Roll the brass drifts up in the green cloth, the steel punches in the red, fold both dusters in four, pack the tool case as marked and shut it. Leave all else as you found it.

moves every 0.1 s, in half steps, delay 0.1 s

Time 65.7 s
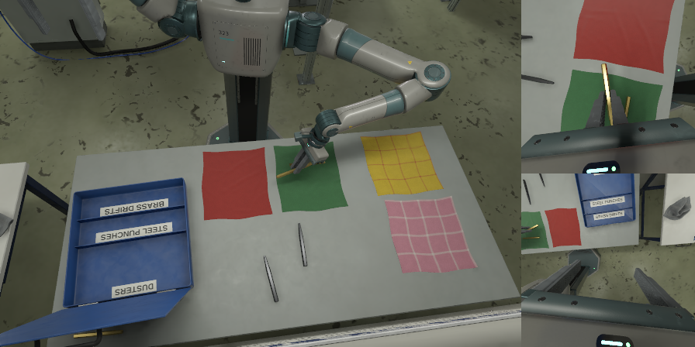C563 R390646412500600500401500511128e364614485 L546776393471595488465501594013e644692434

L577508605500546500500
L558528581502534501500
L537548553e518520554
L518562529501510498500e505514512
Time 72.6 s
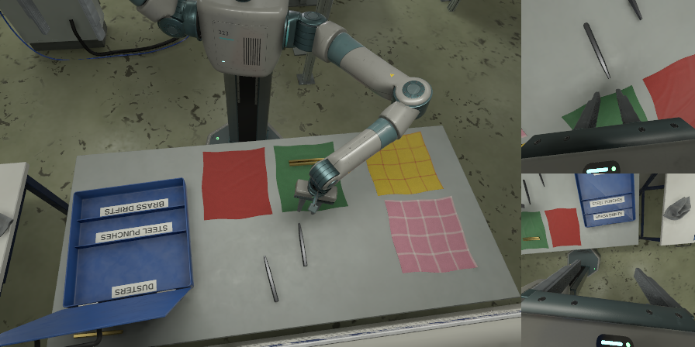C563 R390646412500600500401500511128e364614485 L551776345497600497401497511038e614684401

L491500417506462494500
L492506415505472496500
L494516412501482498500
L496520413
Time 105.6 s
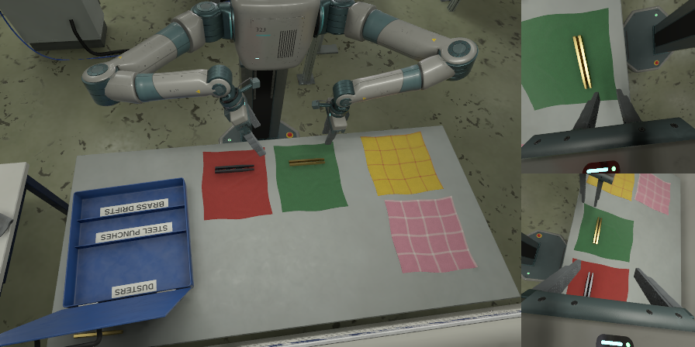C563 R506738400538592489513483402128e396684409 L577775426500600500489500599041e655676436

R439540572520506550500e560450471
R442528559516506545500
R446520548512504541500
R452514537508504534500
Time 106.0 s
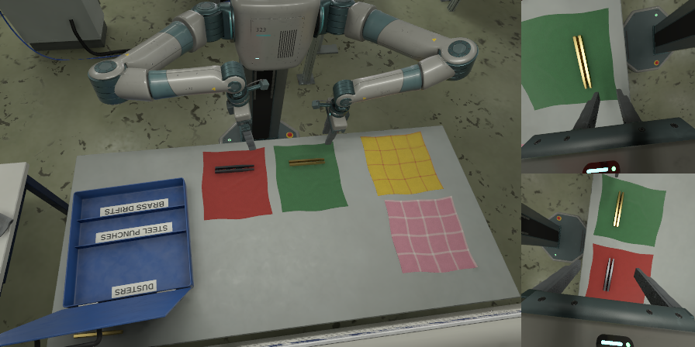C563 R498744410514599497513495401128e403677405 L577775426500600500489500599041e655676436

R461508529505504528500
R469504522504502521500
R480502516501502514500
hold
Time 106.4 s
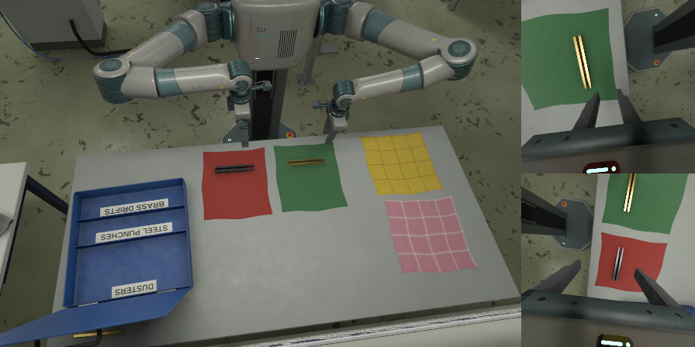C563 R492745413502600500511500401128e407674403 L577775426500600500489500599041e655676436

hold
hold
hold
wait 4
R517510507500500500492e518500489 L499502502
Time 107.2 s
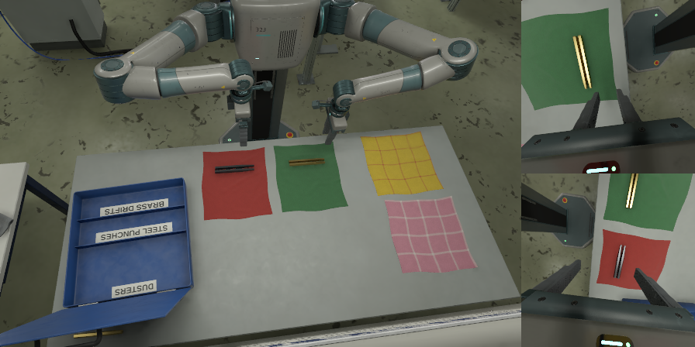C563 R492745414500600500511500401128e408674403 L577775426500600500489500599041e655676436

R535526511500500500477 L501506503
R563548515 L501514503
R583566516502500501484 L501518503
R598576518 L501520503
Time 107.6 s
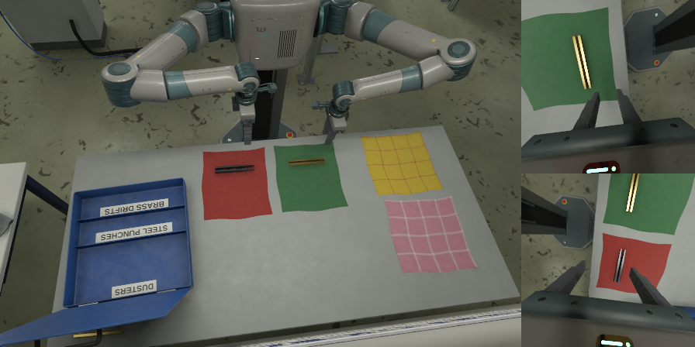C563 R499751415500600500511500401089e417676398 L577777426500600500489500599041e655678436

R604580519500500500485 L501520503
R605582522 L499520502
R605584522499500497485 L498520503
R605584522e622560470 L498522503e495514493
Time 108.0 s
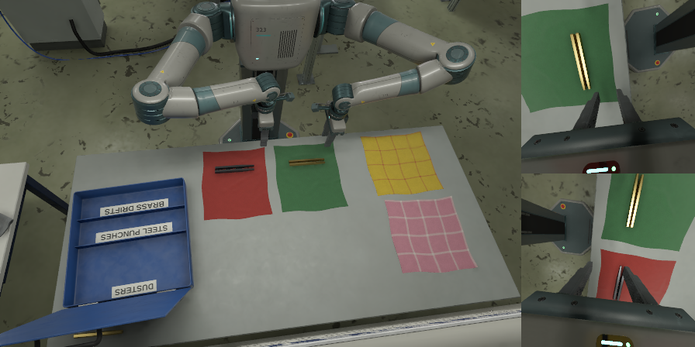C563 R515764418499600500511500401059e436684390 L577780426500600500489500599041e655680435

R605584522499498497485 L499522502e497512494
R605582522 L499522502
R601582520500500500496 L499522502
R581578515 L499526502
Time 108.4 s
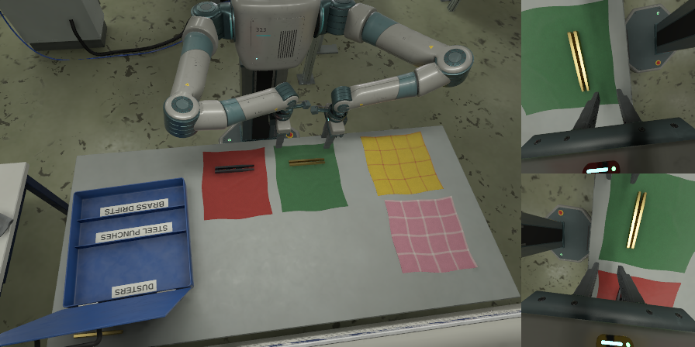C563 R531776420499600501512501401040e455693387 L577784426500600500489500599041e654682434

R557572513 L498530503
R532566509499500497500 L498536503
R513560505 L496538503
R503550504 L498534503
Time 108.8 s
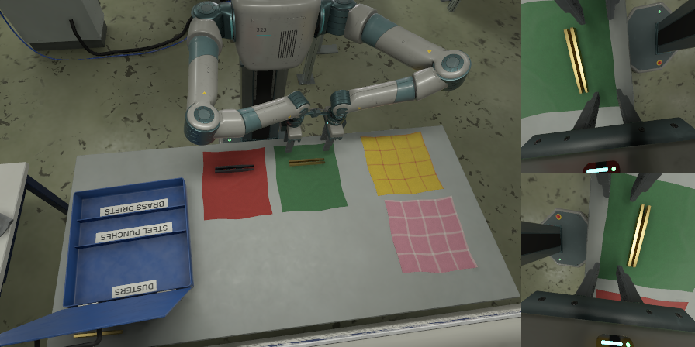C563 R538787422499600501511501401040e464701387 L577789426500600500489500599041e654686433

R499538502 L497526501
R499524502 L499516502
hold
hold
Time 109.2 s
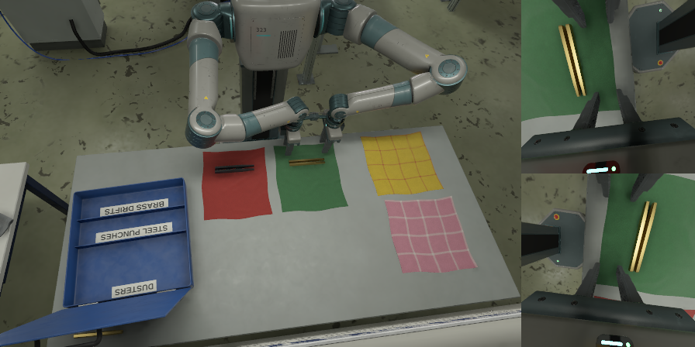C563 R538792422500600501511501401040e464705387 L577793426500600500489500599041e653689433

hold
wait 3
R496498503 L495498502
hold
hold
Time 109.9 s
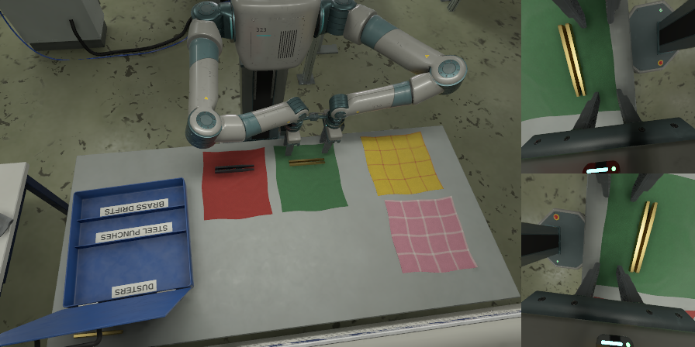C563 R538793422500600501511501401040e464705387 L577793426500600500489500599041e653689432

hold
hold
R498504499 L497504498
R497508496 L496508495
R497514496 L497512494
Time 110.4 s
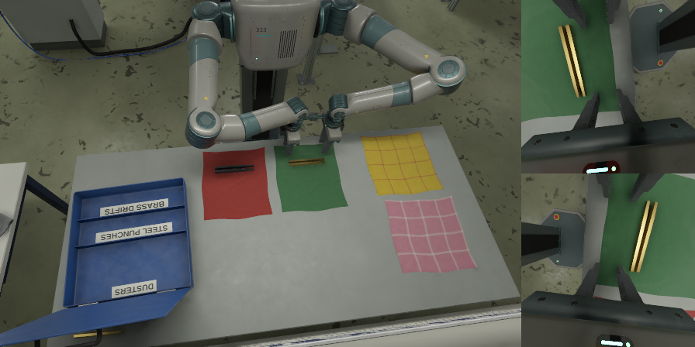C563 R538793422500600501511501401040e464706387 L577793426500600500489500599041e653690432

R499514497 L497512496
hold
R499504502 L497504501
hold
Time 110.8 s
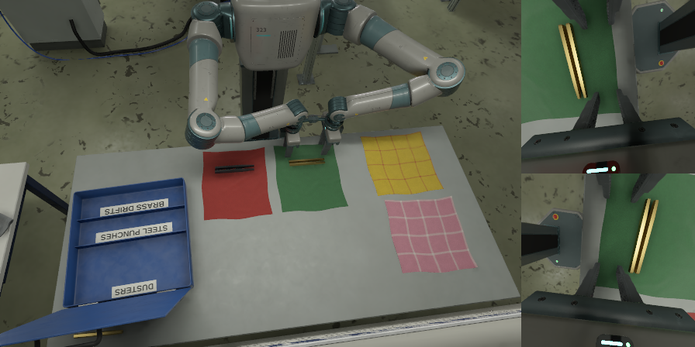C563 R538795421500600501511501401040e464707387 L577795425500600500489500599041e653691432

L497500501500500500497
L497498501500500500496
hold
L499498502500500500503
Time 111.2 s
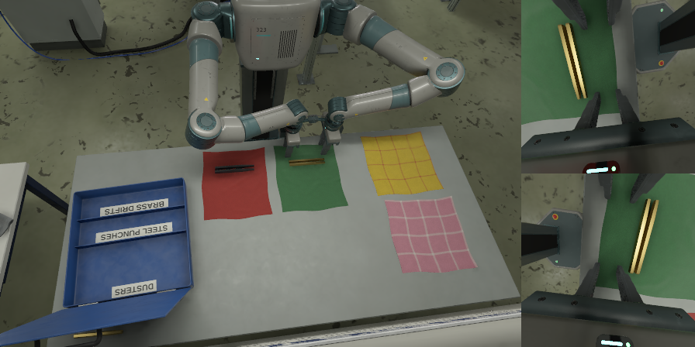C563 R538795421500600500511500401040e464707387 L577795425500600500489500599037e653691431

hold
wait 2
R497502501 L496502503
hold
L496506503
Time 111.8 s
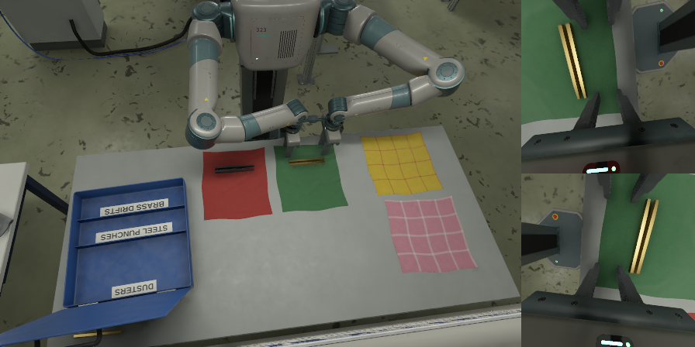C563 R538795421500600500511500401040e463707387 L577795425500600500489500599040e653691432

R496504503
hold
L499504502
R497504501500500500500
R497504501500500500496 L499502502500500500496
hold
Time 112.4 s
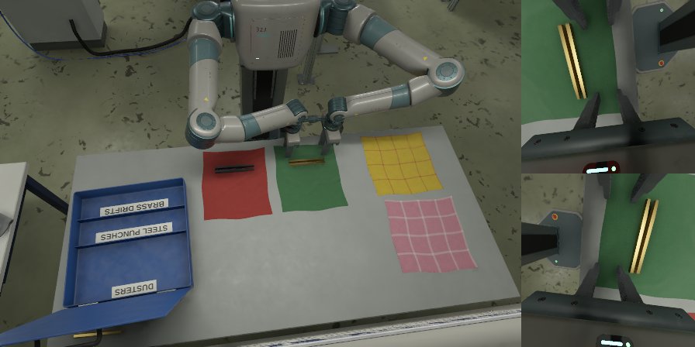C563 R538795421500600500511500401036e463707387 L577795425500600500489500599036e653691431

R498504499500500500496 L498504499500500500496
R498502499 L499504497
R497502496500500500495 L498502495500500500496
R498504495
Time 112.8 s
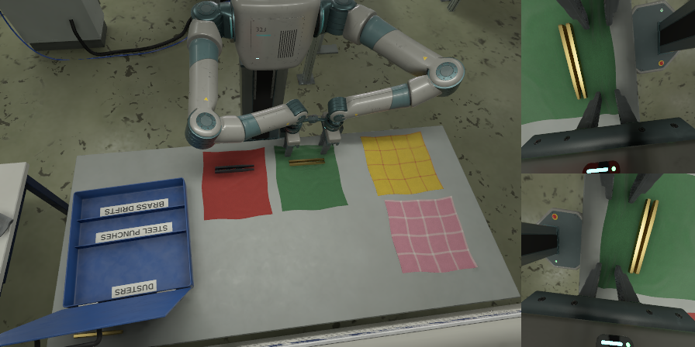C563 R538795421500600500511500401027e463707387 L577795425500600500489500599028e653691432

R498504495500500500497 L498504495500500500496
R498504495 L500504496
R498502495500500500495 L500504496500500500495
R498502495 L500502496
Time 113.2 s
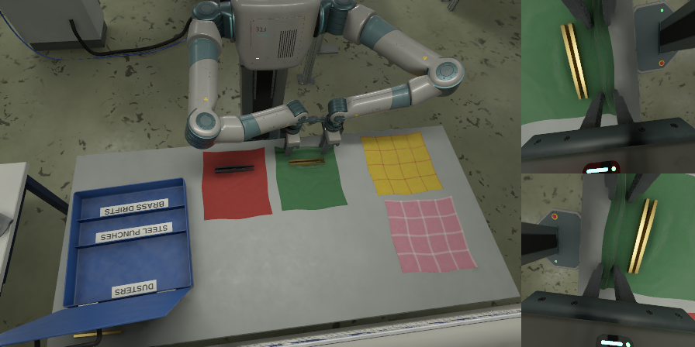C563 R539795420500600500512500401019e463707387 L577795424499600500489500599019e653691432

R499504493500500500496 L500504496500500500497
R499504493 L500504496
R498504495500500500496 L500504496498500499495
R497504494 L498504495
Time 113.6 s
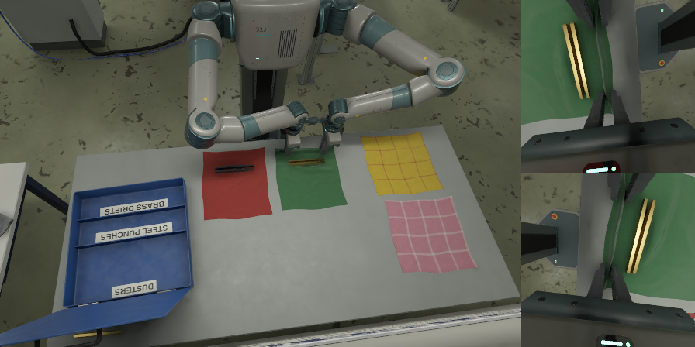C563 R539795419500600500512500401011e463707387 L577795423499600500489500599012e653691432

R497504494500500500497 L498502495501500498497
R498504492 L498504495
R499504493499500502497 L500504496500500500497
R499504493 L500504496
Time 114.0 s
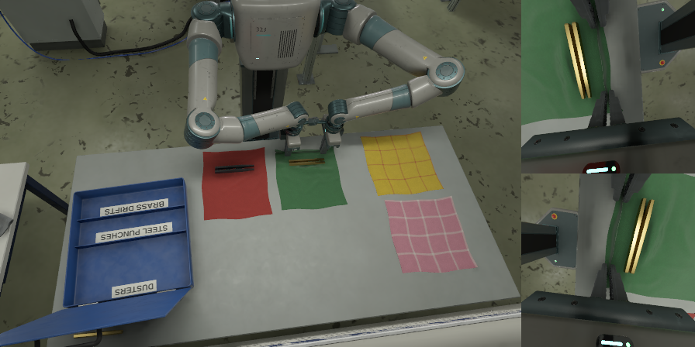C563 R539795418500600501512501401002e463707387 L577795422500600501489499599002e652690431

R498504495 L500504496
R498504495 L500504496
R498504495 L499504493
R498504495
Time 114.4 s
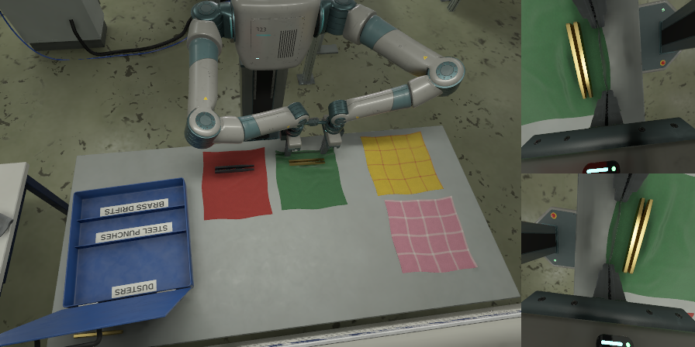C563 R539795418499600500512500401002e463707387 L577795421500600500489500599002e652690431

hold
R497504496
hold
L499502502
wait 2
R497500498504502500500 L500498500504498500500
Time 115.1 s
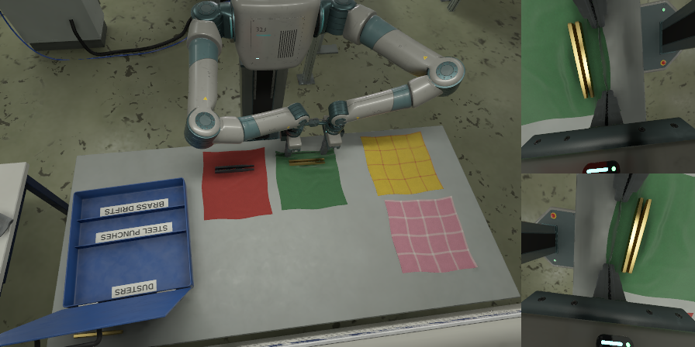C563 R539795417500600500512500401002e463706387 L577795421500600500489500599002e652690431

R497494496509502500500 L498494499512498500500
R498488495518502501500 L499486497518498501500
R499480493524502502500 L498478495524500502500
R500476491529502502500 L499476493529500502500
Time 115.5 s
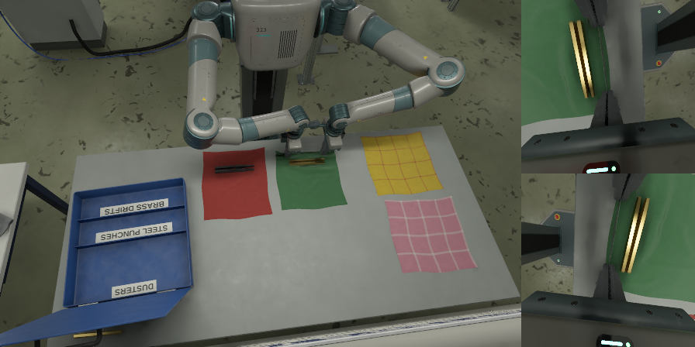C563 R539794416499600508511508401002e461707387 L577794420499600508488492599002e652689431

R500476491530500503500 L499476490530500503500
R500478488530500503500 L500478488532500504500
R501480487530500503500 L499480486532500504500
R500484484530500503500 L499482486532500504500
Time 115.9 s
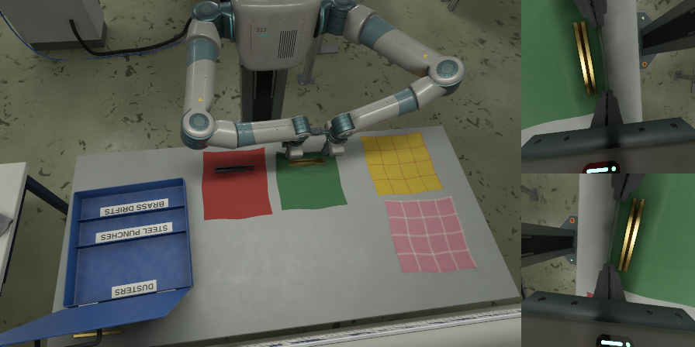C563 R539791414497597523510523403002e459708387 L577791418498597524489476596002e650688430

R500486484531500501500 L500486484532500504500
R501490482532500504500 L498488483530500503500
R502490480530500503500 L499490481529500505500e474520476
R500492479530500503500 L500492479530500503500e471520474
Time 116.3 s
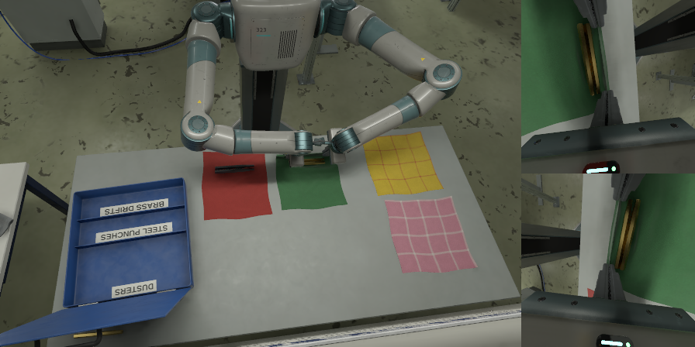C563 R540789411495592539510539409002e459711388 L578789415496592539489460591002e647690427

R501496478530500503500e520526505 L501494478532500504500e465526472
R502498476530500503500e527528506 L500498475532500504500e460532469
R501500473530500503500e533530507 L501500473530500503500
R501502473530500503500e537530507 L501502473528500504500
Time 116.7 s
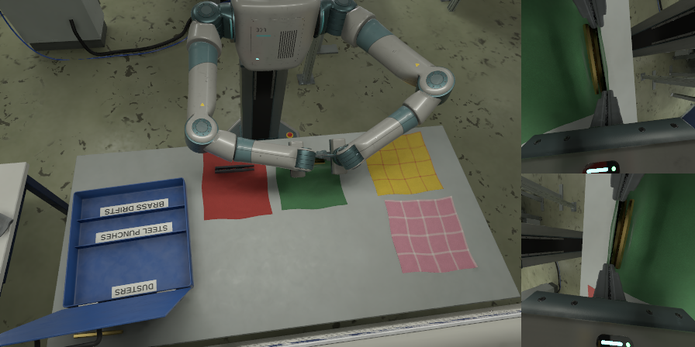C563 R540788407494584553509554416002e462715388 L578788411494584554490445583002e642694423

R502504471528500504500 L502504471526500503500
R503504470526500503500 L502504471526500503500
R502504471521500503500 L502504471524500502500
R500504475518500501500 L502504476520500502500
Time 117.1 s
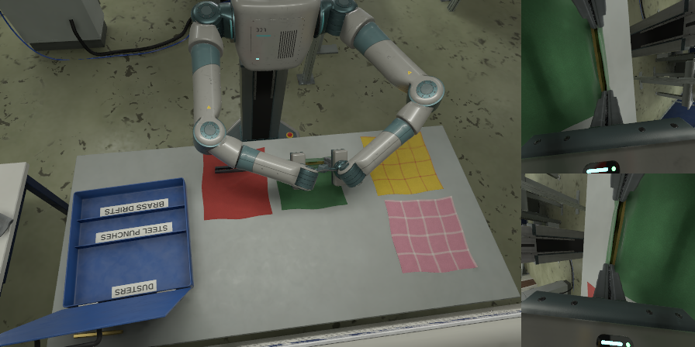C563 R541789403493575565508566425002e468720389 L579789407492575565491434575002e636700418

R501502482513500501500 L502502480513500501500
R499502490
hold
L497498501502500501500
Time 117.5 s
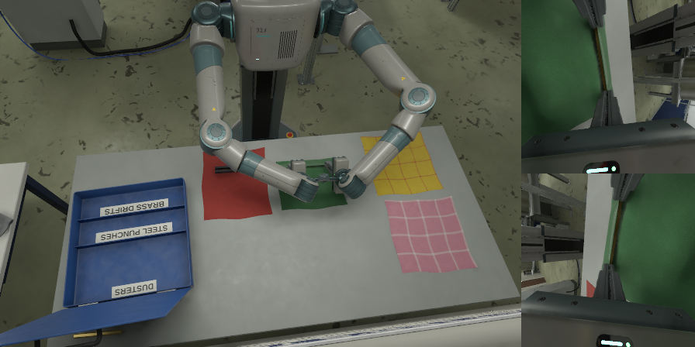C563 R541790400492571570508570429002e471722390 L579790404492571570492430571002e633703416

hold
hold
hold
R498496503502500501507 L498496503500500500507
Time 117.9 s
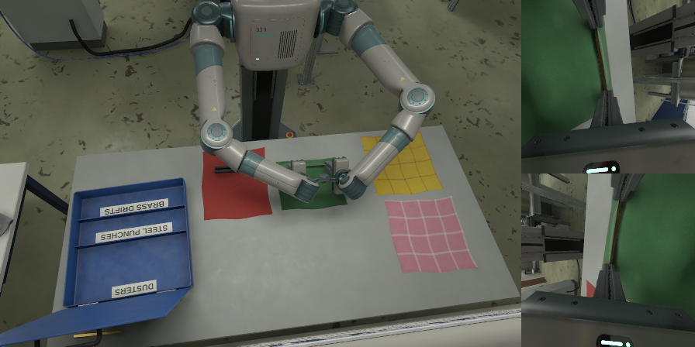C563 R541790400492571570508570429002e472722390 L579790404491571570492429570002e632703416

R497494505502500501516 L499494506500500500516
R497492505
R497494505500500500508 L500494504500500500508
R499496502 L499496502
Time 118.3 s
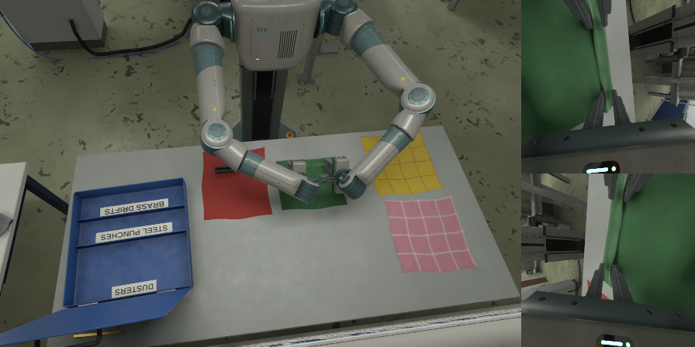C563 R541789400492571570507571430026e472722390 L579789405491571570492429570026e633703417

R499498497498500499506 L499496497500500500506
R498498495 L498498495
R499500493 L499500493
R498500495500500500500 L498500495
